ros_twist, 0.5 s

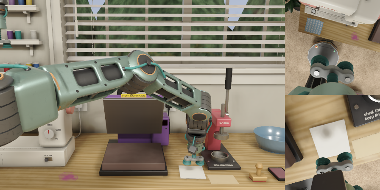R 542 -694 58, 23 -2 -97, -7 -100 0, 40. L 533 -30 478, 0 0 -100, 0 -100 0, 40. Camera -328 -490 505, 98 -1 -21, -1 -100 0

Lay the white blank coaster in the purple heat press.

right_twist: {linear: {x: 0.016, y: -0.005, z: -0.060}, angular: {x: 0.00, y: 0.00, z: 0.00}}
right_gripper: {position: 0.040}
left_twist: {linear: {x: 0.000, y: 0.000, z: 0.000}, angular: {x: 0.00, y: 0.00, z: 0.00}}
left_gripper: {position: 0.040}
